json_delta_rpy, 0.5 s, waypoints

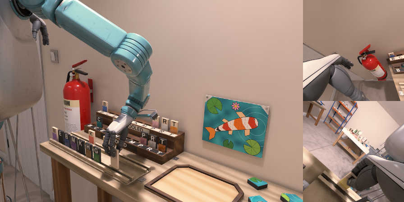R 97 -430 84, -16 11 -98, -81 56 19, 4, tips 15 37 124, 21 56 125, 4 56 126. L 409 -20 442, 0 0 -100, -100 0 0, 96, tips 15 12 123, 21 -106 124, 4 -106 125. Base. Camera -699 -619 489, 96 8 -26, 9 -100 3

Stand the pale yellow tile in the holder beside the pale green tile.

{"right": {"position": {"x": 8.7, "y": 1.4, "z": 45.1}, "rotation": {"roll": -4.4, "pitch": -6.1, "yaw": -8.4}, "grip": 0.00, "thumb": {"thumb_x": 2.0, "thumb_y": 17.1, "thumb_z": -6.4}, "index": {"index_x": -0.7, "index_y": -10.0, "index_z": -3.6}, "middle": {"middle_x": 0.2, "middle_y": -6.5, "middle_z": -2.9}}, "left": {"position": {"x": -0.2, "y": -0.2, "z": 0.2}}, "base": {"forward": -0.1, "left": 0.0, "turn_left": 0.0}}
